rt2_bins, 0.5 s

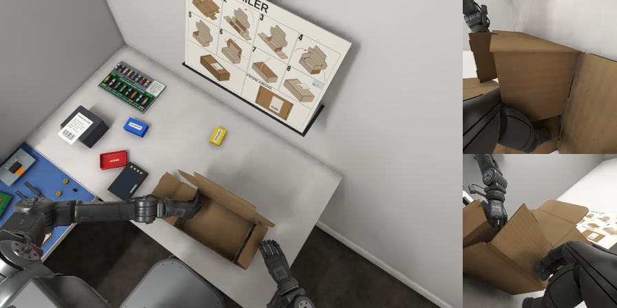R 450 -162 71, 38 57 -72, 26 68 68, 34, tips 12 17 105, 17 65 106, 4 62 105, -10 63 102, -24 65 92. L 435 134 28, 71 12 -69, -12 99 5, 0, tips 14 -34 104, 17 -43 105, 5 -42 104, -11 -41 102, -23 -40 91. Base. Camera 325 -120 1112, 29 23 -93, 61 -79 0

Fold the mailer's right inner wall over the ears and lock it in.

0 127 141 133 127 115 133 116 128 128 128 128 127 128 128 128 128 128 128 128 128 128 128 128 128 128 128 128 128 255 128 128 128 128 128 128 128 128 128 128 128 128 128 128 128 128 128 128
